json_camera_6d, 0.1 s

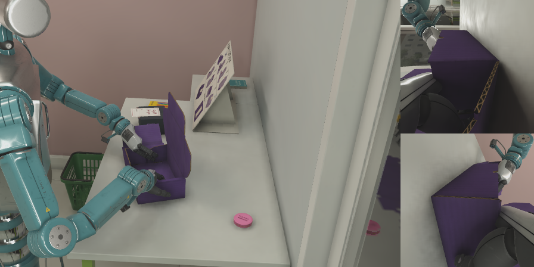R -107 188 1546, 63 52 57, -28 -53 80, 4, tips 15 38 123, 21 57 124, 3 58 125. L -173 84 1741, 71 56 42, -30 -30 91, 0, tips 14 -41 124, 20 -51 126, 2 -54 125. Base. Camera 933, 5 -88 -47
{"right": {"position": [-0.107, 0.188, 1.546], "rotation": [-0.718, 0.670, 0.189, -0.284, -0.530, 0.799], "gripper": 0.004, "thumb": [0.015, 0.038, 0.123], "index": [0.021, 0.057, 0.124], "middle": [0.003, 0.058, 0.125]}, "left": {"position": [-0.173, 0.084, 1.741], "rotation": [-0.633, 0.772, 0.049, -0.298, -0.302, 0.906], "gripper": 0.000, "thumb": [0.014, -0.041, 0.124], "index": [0.020, -0.051, 0.126], "middle": [0.002, -0.054, 0.125]}, "base": [0.000, 0.000, 0.000]}

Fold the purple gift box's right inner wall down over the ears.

{"right": {"position": [-0.109, 0.195, 1.551], "rotation": [-0.672, 0.724, 0.158, -0.290, -0.454, 0.843], "gripper": 0.000, "thumb": [0.018, 0.055, 0.116], "index": [0.021, 0.052, 0.122], "middle": [0.005, 0.049, 0.121]}, "left": {"position": [-0.173, 0.089, 1.745], "rotation": [-0.642, 0.765, 0.044, -0.300, -0.303, 0.904], "gripper": 0.000, "thumb": [0.021, -0.053, 0.120], "index": [0.020, -0.041, 0.122], "middle": [0.003, -0.048, 0.122]}, "base": [0.000, 0.000, 0.000]}
